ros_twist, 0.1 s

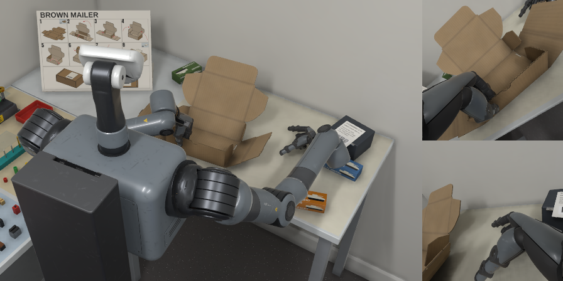R 707 -218 838, -4 82 -57, 100 5 0, 71, tips 17 -13 122, 29 106 124, 6 44 75, -13 40 67. L 532 97 849, -14 1 -99, -99 8 14, 0, tips 17 -38 122, 24 -52 124, 6 -51 124, -13 -49 121. Base. Camera -616 -522 2035, 68 30 -67, 43 -90 2

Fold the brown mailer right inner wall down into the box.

right_twist: {linear: {x: 0.002, y: 0.006, z: -0.017}, angular: {x: 0.00, y: 0.00, z: 0.00}}
right_gripper: {position: 0.070}
right_thumb: {thumb_x: 0.000, thumb_y: 0.000, thumb_z: 0.000}
right_index: {index_x: 0.000, index_y: 0.000, index_z: 0.000}
right_middle: {middle_x: 0.000, middle_y: 0.000, middle_z: 0.000}
right_ring: {ring_x: 0.000, ring_y: 0.000, ring_z: 0.000}
left_twist: {linear: {x: 0.000, y: 0.000, z: 0.000}, angular: {x: 0.00, y: 0.00, z: 0.00}}
left_gripper: {position: 0.000}
left_thumb: {thumb_x: 0.000, thumb_y: 0.000, thumb_z: 0.000}
left_index: {index_x: 0.000, index_y: 0.000, index_z: 0.000}
left_middle: {middle_x: 0.000, middle_y: 0.000, middle_z: 0.000}
left_ring: {ring_x: 0.000, ring_y: 0.000, ring_z: 0.000}
cmd_vel: {linear: {x: 0.000, y: 0.000}, angular: {z: 0.00}}
